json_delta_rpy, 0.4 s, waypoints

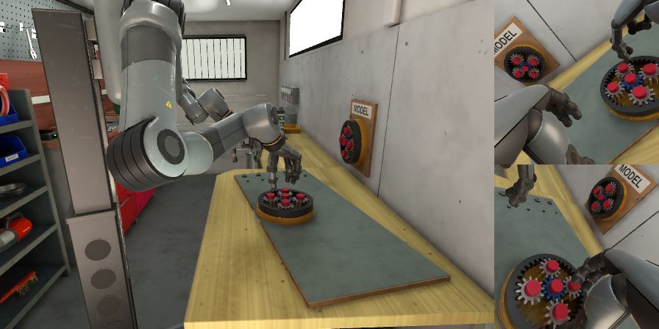R 390 -156 980, 0 0 -100, 94 34 0, 58, tips 17 10 124, 27 84 125, 6 85 125, -13 40 66. L 360 43 1006, 0 0 -100, -97 26 0, 58, tips 17 -10 124, 27 -84 125, 6 -84 125, -13 -41 66. Base. Camera -20 -846 1278, 38 88 -29, 92 -40 -2

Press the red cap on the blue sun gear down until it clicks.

{"right": {"position": {"x": -37.5, "y": -83.6, "z": 23.3}, "rotation": {"roll": 0.0, "pitch": 0.1, "yaw": -0.5}, "grip": 0.62, "thumb": {"thumb_x": 0.0, "thumb_y": -1.5, "thumb_z": -0.1}, "index": {"index_x": -0.2, "index_y": 0.8, "index_z": 0.0}, "middle": {"middle_x": 0.0, "middle_y": 0.9, "middle_z": -0.1}, "ring": {"ring_x": -0.1, "ring_y": 0.0, "ring_z": 0.1}}, "left": {"position": {"x": -3.7, "y": 6.2, "z": 12.8}, "rotation": {"roll": 0.2, "pitch": 0.1, "yaw": 0.1}, "grip": 0.62, "thumb": {"thumb_x": 0.1, "thumb_y": 1.0, "thumb_z": 0.0}, "index": {"index_x": -0.2, "index_y": -0.7, "index_z": 0.0}, "middle": {"middle_x": 0.0, "middle_y": -0.7, "middle_z": 0.0}, "ring": {"ring_x": -0.2, "ring_y": -0.4, "ring_z": -0.4}}}
